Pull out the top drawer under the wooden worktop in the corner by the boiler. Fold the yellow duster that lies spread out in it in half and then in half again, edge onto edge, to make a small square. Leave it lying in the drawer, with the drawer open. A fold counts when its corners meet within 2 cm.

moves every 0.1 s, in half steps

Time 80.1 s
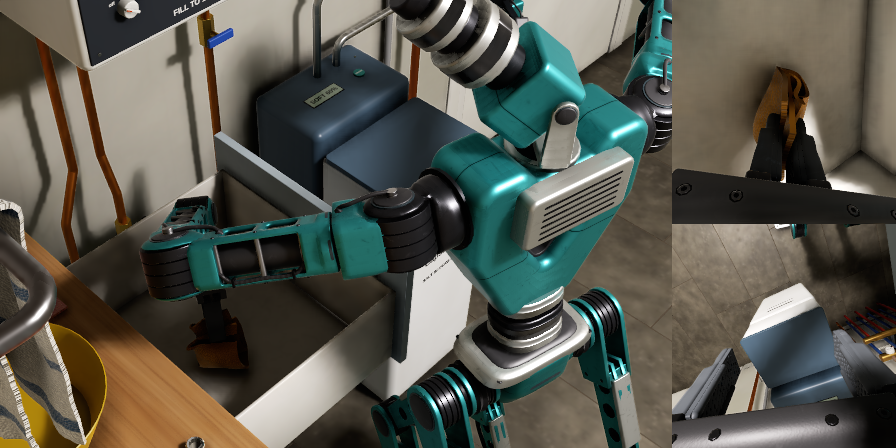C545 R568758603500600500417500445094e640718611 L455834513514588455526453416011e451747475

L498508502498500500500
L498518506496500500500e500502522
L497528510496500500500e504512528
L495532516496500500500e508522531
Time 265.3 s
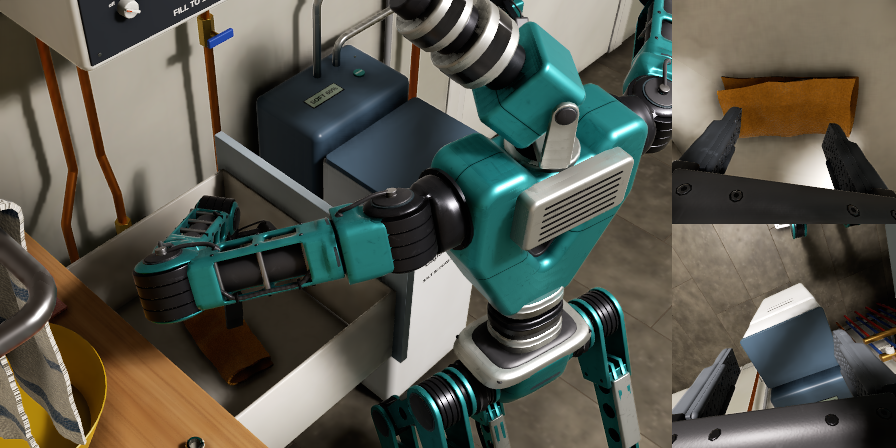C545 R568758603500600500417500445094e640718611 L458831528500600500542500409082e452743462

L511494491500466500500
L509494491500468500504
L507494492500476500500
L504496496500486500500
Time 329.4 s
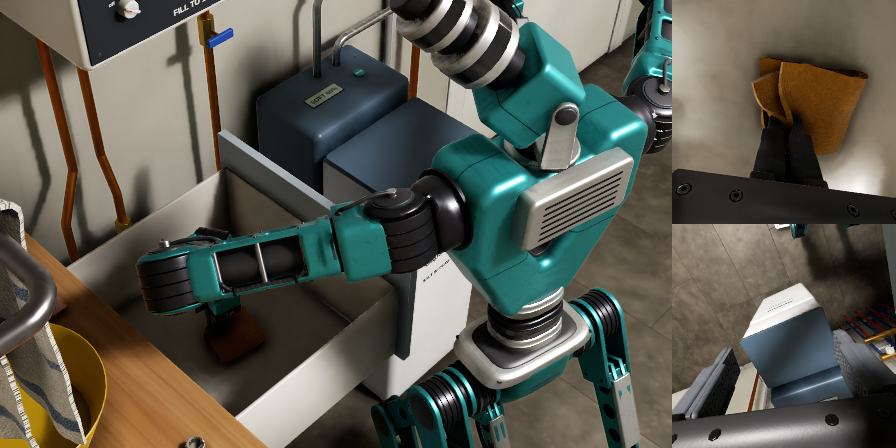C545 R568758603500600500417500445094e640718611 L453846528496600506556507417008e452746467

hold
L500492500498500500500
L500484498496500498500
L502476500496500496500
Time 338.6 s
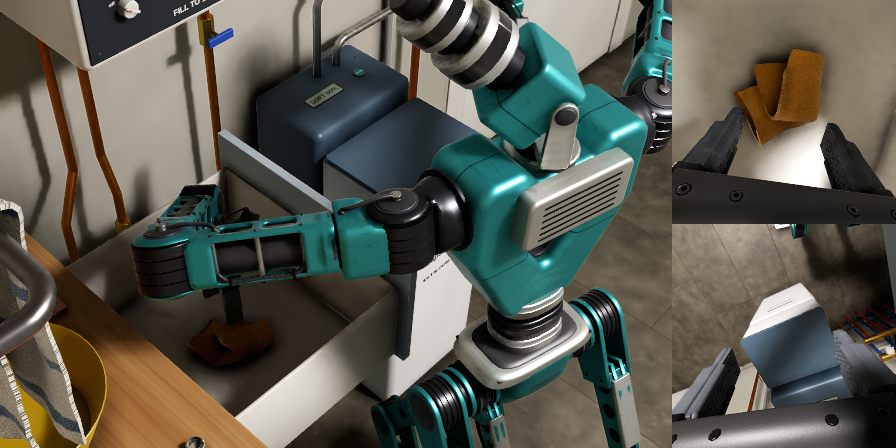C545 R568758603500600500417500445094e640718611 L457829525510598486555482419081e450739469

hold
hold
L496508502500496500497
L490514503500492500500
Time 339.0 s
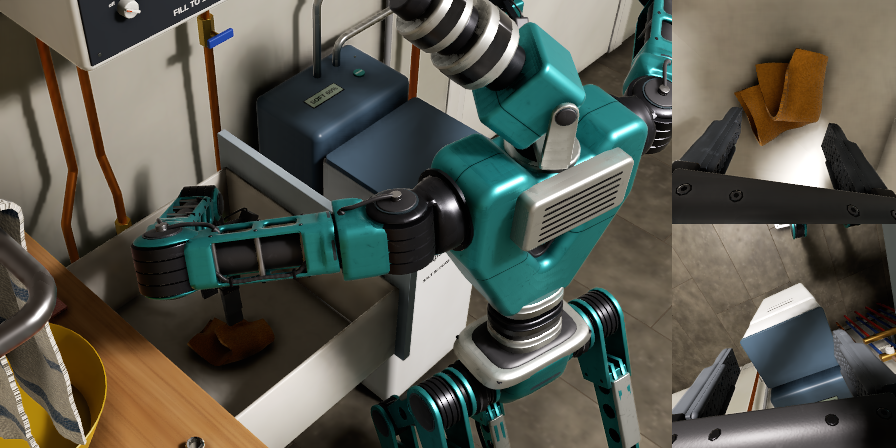C545 R568758603500600500417500445094e640718611 L456830526510598486557482420081e450739469

L486520505502488502500
L483522507502486502500
L483522507502486500497
L483522507502486500500
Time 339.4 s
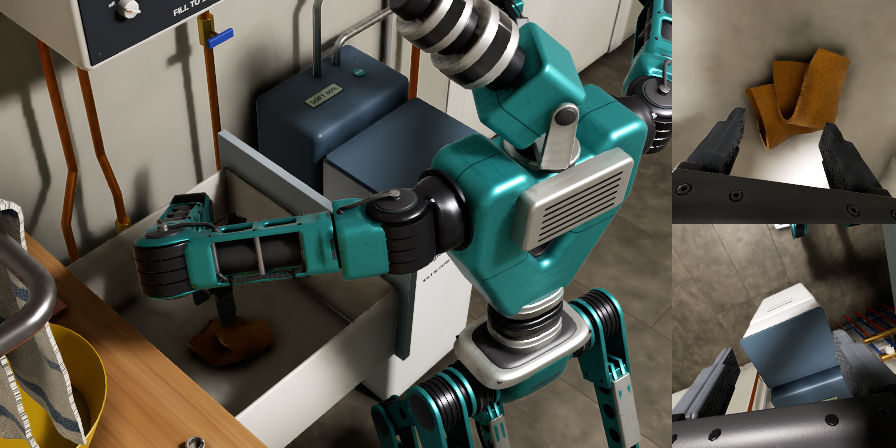C545 R568758603500600500417500445094e640718611 L452835527511599488565484426075e451741471

L483524507502486502497
L483522507502486502500
L486520505502488502497
L490516503500490502500
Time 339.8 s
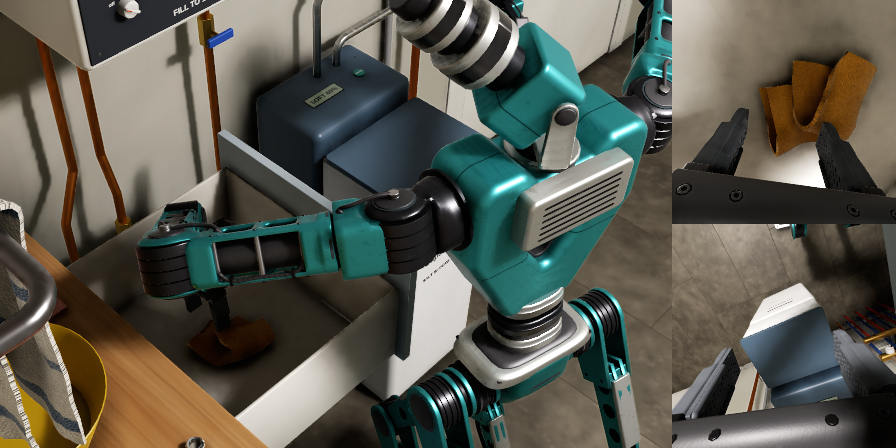C545 R568758603500600500417500445094e640718611 L449839528511599490572485433069e451744473

L494508504500494500497
hold
L500500498500500500497
L500502498
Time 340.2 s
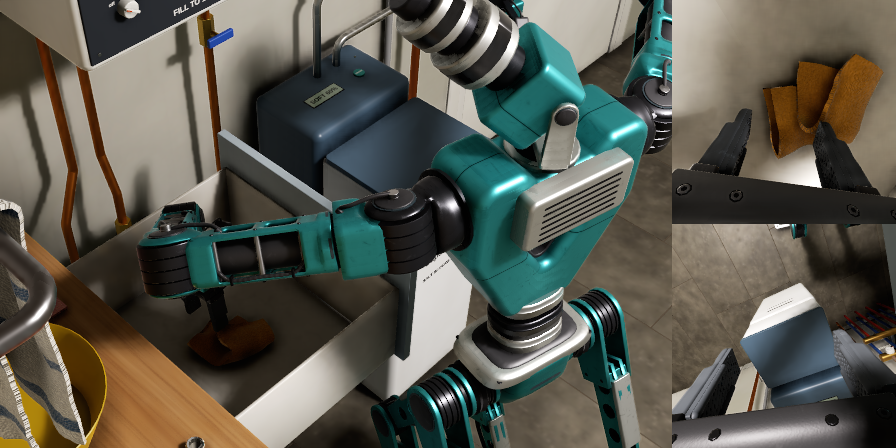C545 R568758603500600500417500445094e640718611 L448840529511599490574485434063e451744474

L500508500500500500497
L500514500e501502508
L500516500500500500497e501502508
L500518500e502506506
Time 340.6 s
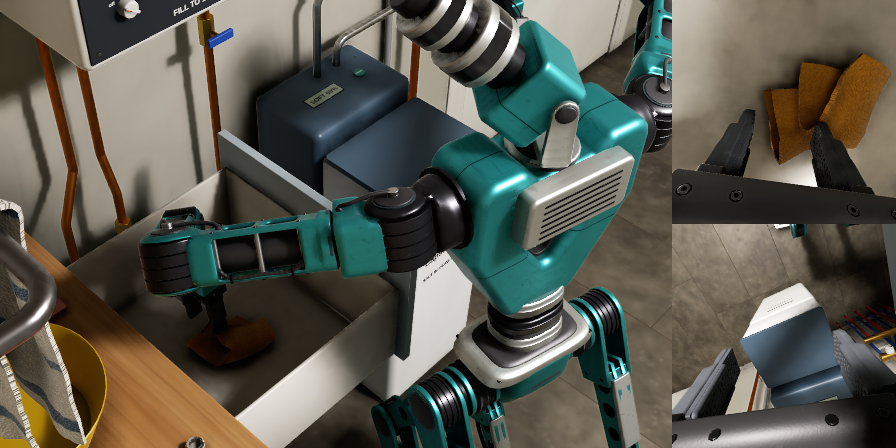C545 R568758603500600500417500445094e640718611 L449843529511599490574485434057e451745475

L502520500500500500497e501508508
L500520500
L500520500500500502497
L500520500
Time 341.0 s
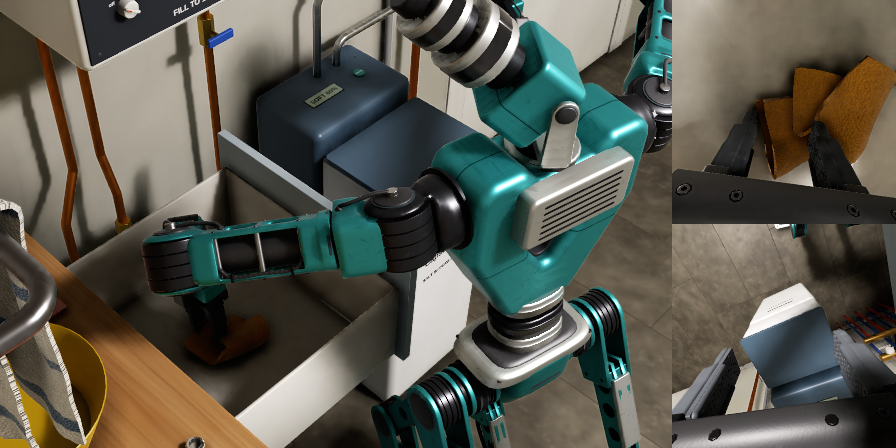C545 R568758603500600500417500445094e640718611 L449848529510599490574486434051e452747477

L498518500500500500497
L500516500
L500510500502500500497
hold
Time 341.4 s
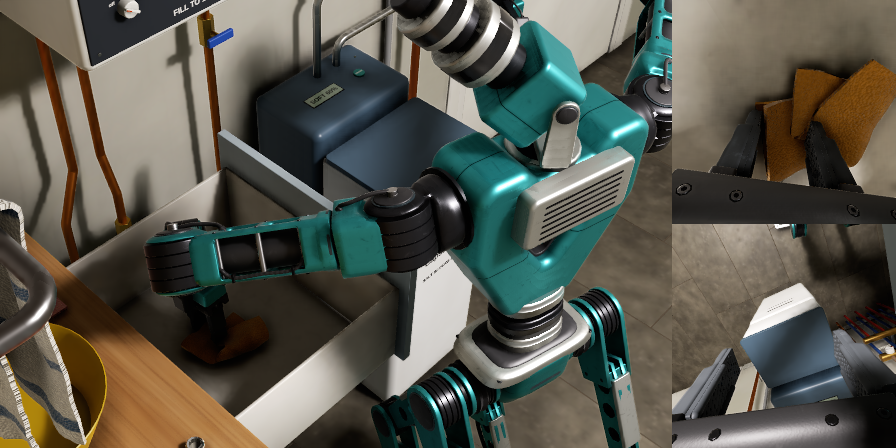C545 R568758603500600500417500445094e640718611 L449849528511599490574485434045e452748478

L498506502500500502497
L498506502500500502500
L498506502502500502497
L498504500502500502503
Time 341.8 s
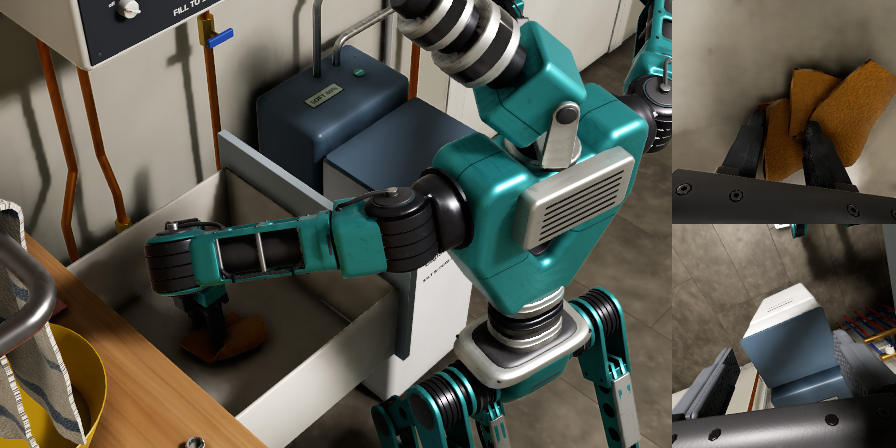C545 R568758603500600500417500445094e640718611 L449849528511599490574485434040e452748478

L498496500
L498488500
L498480500
L500472500
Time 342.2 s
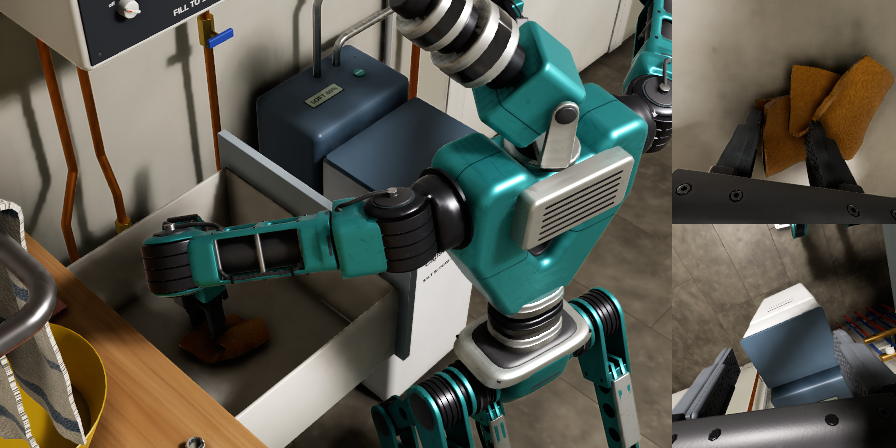C545 R568758603500600500417500445094e640718611 L449846528510599490574486434045e452747476

L500470502
L500470502
L500474500
L500478500
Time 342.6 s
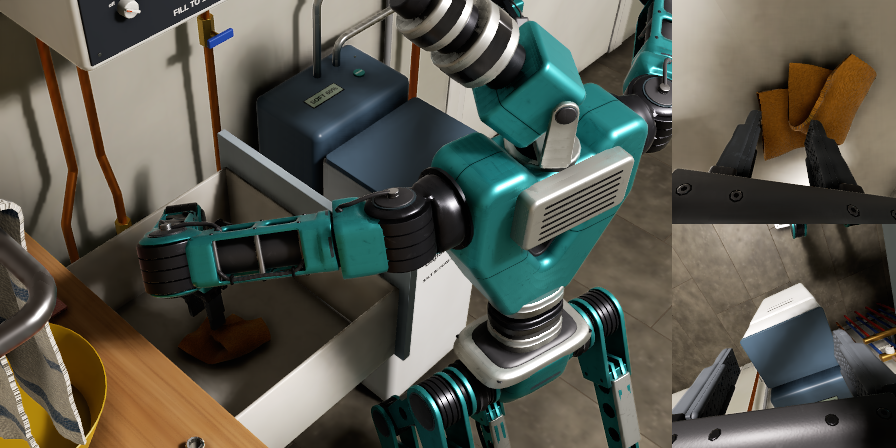C545 R568758603500600500417500445094e640718611 L449840529510599491574486434045e451744474

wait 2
L500500500
hold
L500500500500500500488
hold
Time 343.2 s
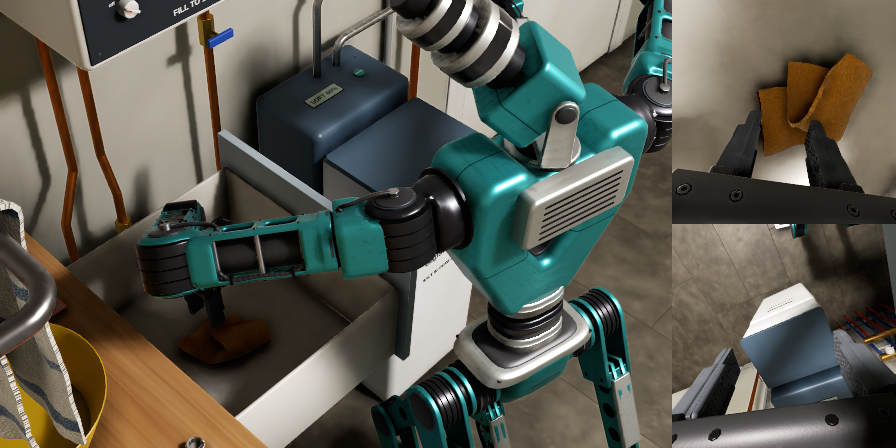C545 R568758603500600500417500445094e640718611 L449839529510599490574486434045e451743473

hold
hold
L500500500500500500489
hold
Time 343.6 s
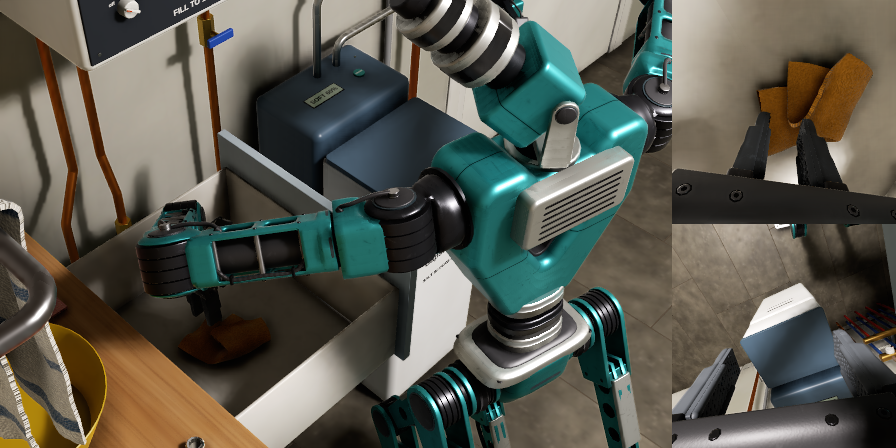C545 R568758603500600500417500445094e640718611 L449839529510599490574486434029e451743473

hold
hold
L500500500500500500489
hold
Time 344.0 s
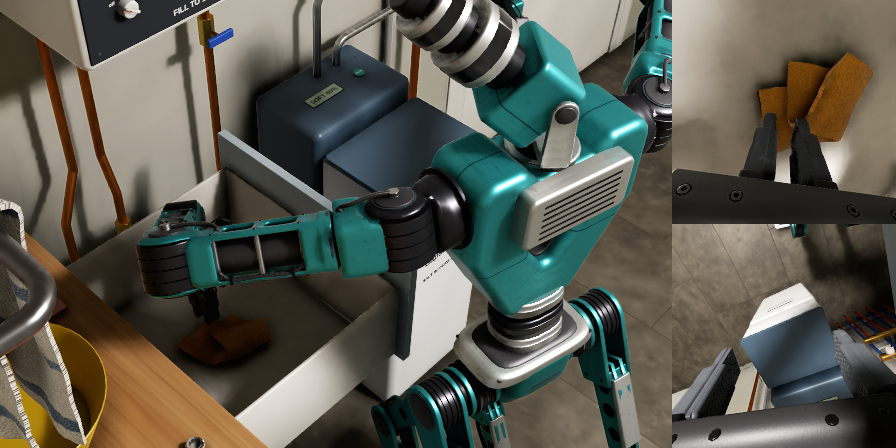C545 R568758603500600500417500445094e640718611 L449839529510599490574486434014e451743473

hold
hold
L500500500500500500489
hold
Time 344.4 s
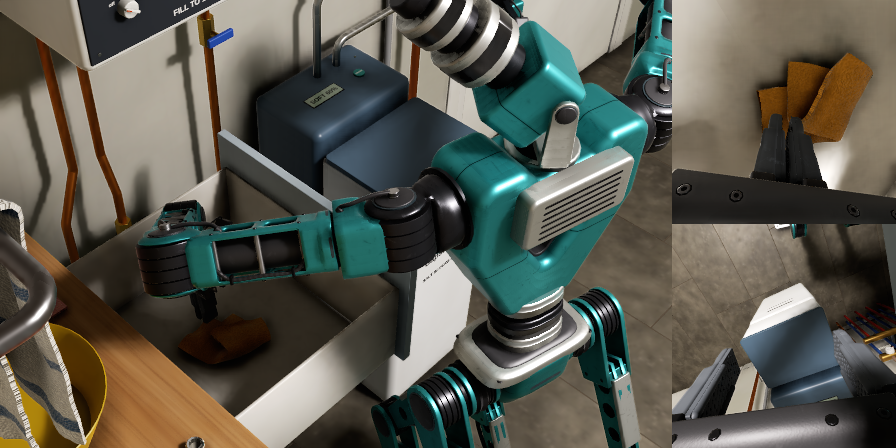C545 R568758603500600500417500445094e640718611 L449839529510599490574486434003e451743473

hold
hold
hold
hold
L498508502
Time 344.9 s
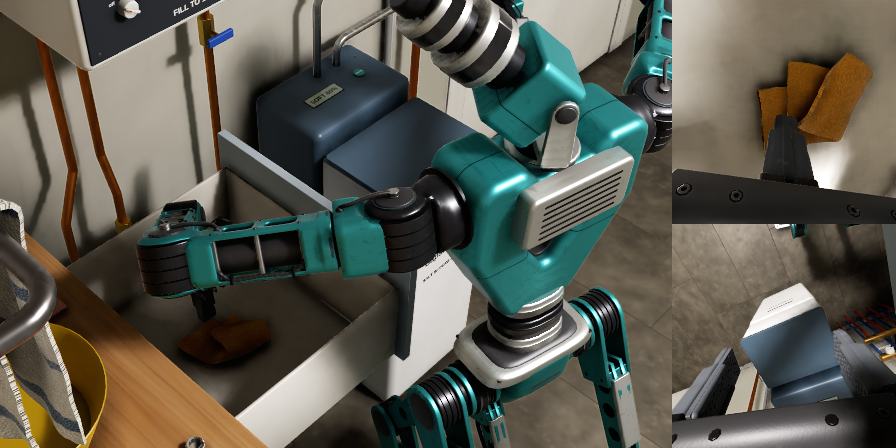C545 R568758603500600500417500445094e640718611 L449839529510599490574486434000e451743473

L494516504
L494522504
L494524504
L494522504
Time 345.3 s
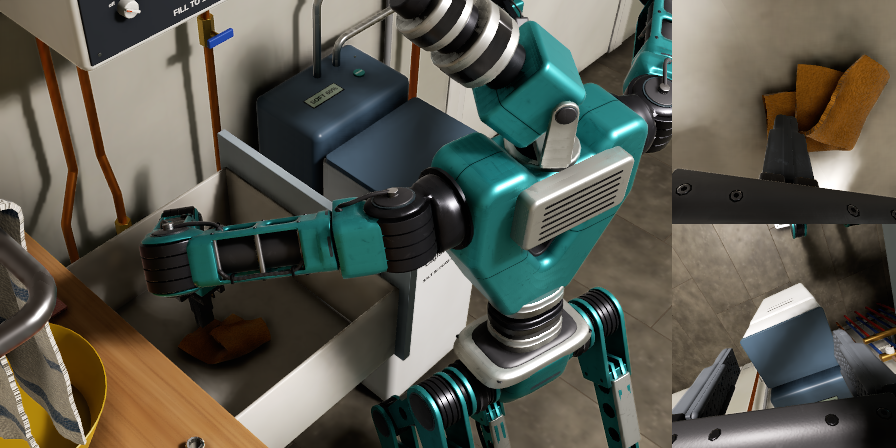C545 R568758603500600500417500445094e640718611 L447843529510599490574486434000e451746476

L494520504
L498516502e501504510
L500514500e499500512
L498512500e499504510
